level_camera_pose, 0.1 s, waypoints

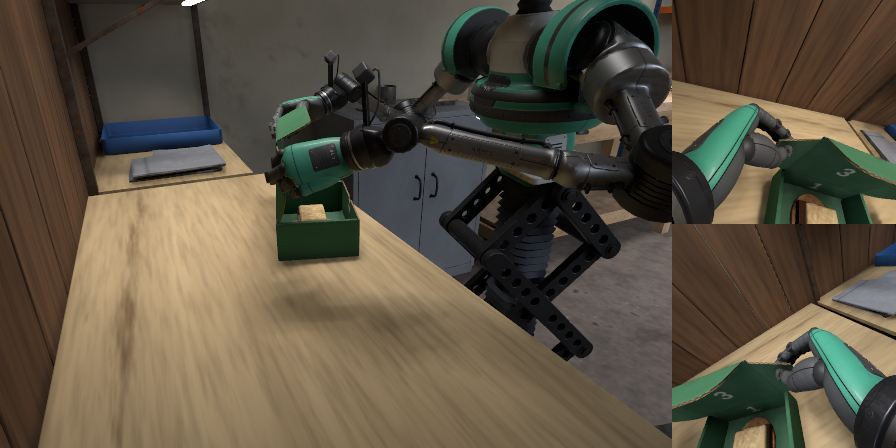R -126 215 1012, -27 50 -82, -95 0 31, 0, tips 14 41 124, 23 53 125, 7 55 126, -9 40 60, -21 39 54. L -89 215 705, -47 50 73, 84 0 54, 0, tips 14 -41 124, 23 -52 125, 6 -55 126, -10 -40 61, -21 -40 55. Base. Camera 1241, 0 40 92, 100 1 0
R469554503473550418405500531000t500500500i500500500m500500500r500500500l500500500 L478554426453550573584500554000t500500500i500500500m500500500r500500500l500500500 B500500500

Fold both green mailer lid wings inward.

R472555501457550425414501550001t503518492i498490496m499490495r500501498l500501498 L481554429439550562571500570000t504482493i498508496m500512493r500499497l500500498 B500501500
